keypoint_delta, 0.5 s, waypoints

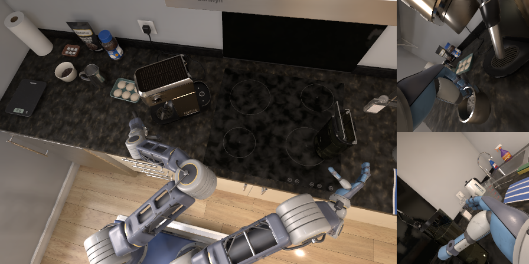R 430 909 205, -10 -14 98, 99 0 10, 81, tips 13 -22 97, 17 100 98, 4 101 98, -10 102 95. L -380 1015 436, -10 96 26, 35 28 -89, 0, tips 11 -29 103, 17 -36 103, 3 -39 105, -10 -38 103. Camera 1095, -11 93 36, 99 12 0

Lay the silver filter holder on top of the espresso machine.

R500500500t500500500i500500500m500500500r500500500 L434317457527500502550501503t507465479i496523484m502515489r500500500
